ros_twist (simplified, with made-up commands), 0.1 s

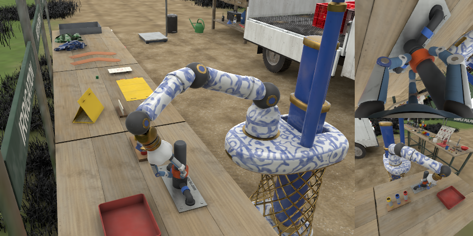R 514 181 71, -46 -7 -88, -88 -12 47, 49, tips 0 -15 145, 38 22 148, -36 15 146. Base. Camera 767 1031 743, -27 -85 -46, -95 30 0

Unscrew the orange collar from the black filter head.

twist: {linear: {x: 0.000, y: 0.000, z: 0.000}, angular: {x: 0.00, y: 0.00, z: 0.00}}
gripper: {position: 0.062}
thumb: {thumb_x: 0.000, thumb_y: -0.014, thumb_z: -0.006}
index: {index_x: 0.024, index_y: 0.014, index_z: -0.003}
middle: {middle_x: -0.014, middle_y: 0.015, middle_z: 0.001}
cmd_vel: {linear: {x: 0.000, y: 0.000}, angular: {z: 0.00}}
